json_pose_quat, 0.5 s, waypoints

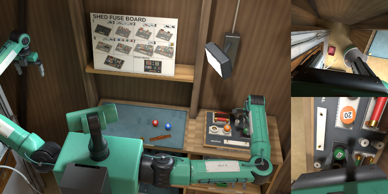R 505 -662 63, 0 0 -100, 94 33 0, 33. L 499 477 342, 0 0 -100, 0 -100 0, 110. Base. Camera -673 -312 1387, 71 12 -69, 15 -99 -2
{"right": {"position": [0.505, -0.662, 0.063], "rotation": [0.001, -0.577, -0.816, 0.000], "gripper": 0.033}, "left": {"position": [0.499, 0.477, 0.342], "rotation": [0.000, 1.000, 0.000, -0.001], "gripper": 0.110}, "base": [0.000, 0.000, 0.000]}

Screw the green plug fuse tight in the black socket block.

{"right": {"position": [0.505, -0.661, 0.062], "rotation": [0.001, -0.937, -0.350, 0.000], "gripper": 0.000}, "left": {"position": [0.499, 0.476, 0.342]}}
